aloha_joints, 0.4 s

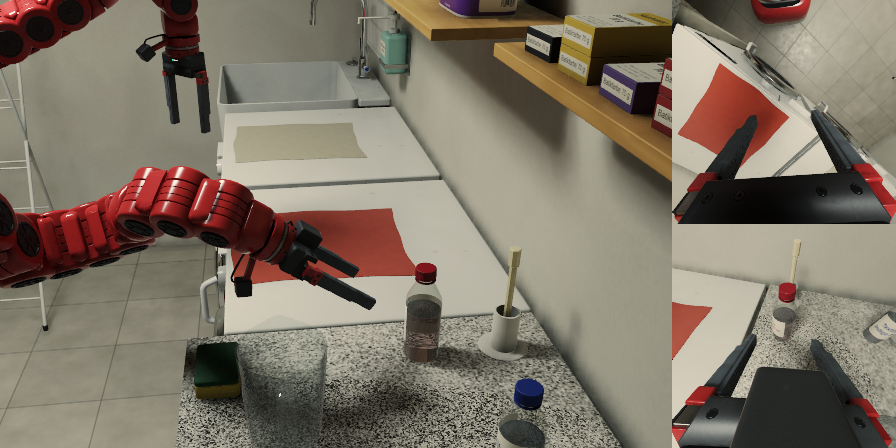R joints 50 6 -29 34 -38 -31 -46, 510 -558 147, 63 -50 -60, -62 -78 0, 80. L joints 7 36 -17 3 10 -39 30, 666 -27 250, 0 0 -100, 0 100 0, 80. Torso joints 713. Camera -188 -1060 688, 70 55 -46, 61 -79 0
[0.121, 0.620, -0.295, 0.060, 0.179, -0.682, 0.531, 1.00, 0.869, 0.110, -0.512, 0.600, -0.665, -0.537, -0.802, 1.00, 0.713]

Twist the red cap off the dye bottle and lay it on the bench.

[0.123, 0.620, -0.296, 0.059, 0.178, -0.681, 0.531, 1.00, 0.972, 0.105, -0.524, 0.550, -0.619, -0.497, -0.761, 1.00, 0.714]
